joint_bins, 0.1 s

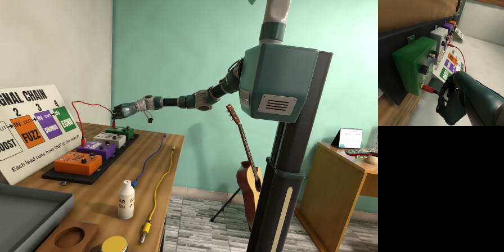R joints 36 49 -33 58 129 -42 -156, 701 -375 105, 91 -6 -41, 7 100 1, 0, tips 16 38 107, 19 53 108, 6 44 67, -9 40 60, -21 40 55. Torso joints 750. Base. Camera 290 716 399, -1 -97 -26, -99 -2 12

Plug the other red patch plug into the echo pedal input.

130 130 123 129 133 130 127 30 128 124 129 128 131 128 128 127 129 128 128 129 128 128 128 128 128 128 128
